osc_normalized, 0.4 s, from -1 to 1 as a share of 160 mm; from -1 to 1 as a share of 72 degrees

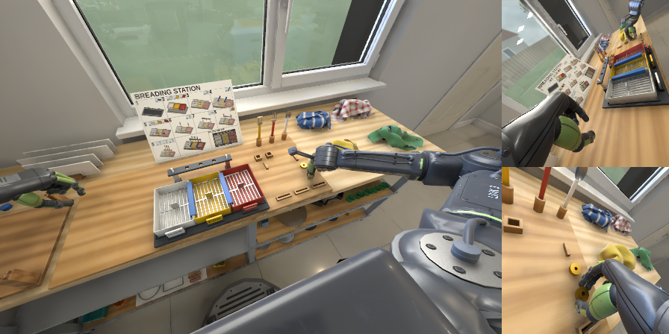R 423 -416 831, 0 -1 -100, 71 -71 1, 24, tips 15 26 124, 24 64 126, 6 66 125, -10 40 66, -21 39 59. L 483 336 980, 15 -20 -97, -56 79 -25, 9, tips 15 -30 125, 16 -64 125, 6 -43 74, -10 -40 66, -21 -39 60. Base. Camera 95 -27 1371, 62 -23 -75, -35 -94 0

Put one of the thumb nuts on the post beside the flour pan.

[0.002, 0.013, 0.155, 0.000, 0.002, 0.028, 0.84, 0.007, 0.030, -0.014, -0.002, -0.016, -0.010, 0.000, -0.018, -0.010, 0.000, 0.000, -0.032, 0.004, 0.000, -0.026, 0.000, 0.000, 0.000, 0.000, 0.000, 0.000, 0.82, 0.000, 0.000, 0.000, 0.000, 0.000, 0.000, 0.000, 0.000, 0.000, 0.000, 0.000, 0.000, 0.000, 0.000, 0.000, 0.000, 0.000, 0.000]
